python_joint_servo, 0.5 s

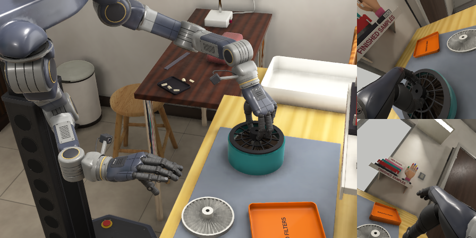R joints 67 -34 -22 123 79 -54 -82, 429 -236 180, 81 14 -57, 58 -5 81, 96, tips 15 -12 123, 21 106 124, 4 106 125, -13 107 122, -28 104 102. L joints 40 59 -75 85 56 -63 1, 568 115 111, 0 0 -100, -80 60 0, 32, tips 14 -23 124, 24 -69 126, 7 -70 126, -10 -41 63, -21 -40 57. Torso joints 617. Base. Camera 818 -1031 972, -33 75 -57, 93 36 -6
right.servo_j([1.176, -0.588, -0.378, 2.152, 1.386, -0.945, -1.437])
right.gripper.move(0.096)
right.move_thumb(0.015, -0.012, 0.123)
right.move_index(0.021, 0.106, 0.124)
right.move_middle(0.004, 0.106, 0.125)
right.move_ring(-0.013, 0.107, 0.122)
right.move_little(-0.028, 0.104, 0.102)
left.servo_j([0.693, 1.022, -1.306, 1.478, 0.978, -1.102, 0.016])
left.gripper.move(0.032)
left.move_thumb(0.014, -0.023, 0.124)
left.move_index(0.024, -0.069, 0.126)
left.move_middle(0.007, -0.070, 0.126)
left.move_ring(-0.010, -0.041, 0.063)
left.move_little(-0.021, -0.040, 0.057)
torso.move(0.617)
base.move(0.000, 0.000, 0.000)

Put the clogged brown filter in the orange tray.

right.servo_j([1.176, -0.590, -0.375, 2.153, 1.389, -0.947, -1.440])
left.servo_j([0.409, 0.943, -1.218, 1.520, 0.287, -1.613, 1.199])
left.gripper.move(0.017)
left.move_thumb(0.016, -0.038, 0.121)
left.move_index(0.022, -0.059, 0.123)
left.move_middle(0.006, -0.061, 0.122)
left.move_ring(-0.010, -0.041, 0.059)
left.move_little(-0.021, -0.040, 0.053)
